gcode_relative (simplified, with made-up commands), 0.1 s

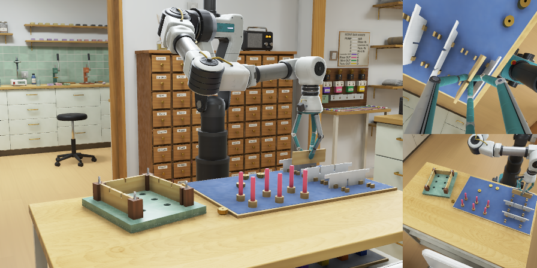R 466 48 832, 0 0 -100, -99 17 0, 3, tips 0 -11 199, 4 4 199, -5 4 199. Base. Camera 1464 -1134 1145, -80 58 -16, 59 81 0

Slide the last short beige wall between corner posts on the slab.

G91 G1 X-0.7 Y-0.5 Z3.8 A0.0 B0.0 C0.0 S0.0
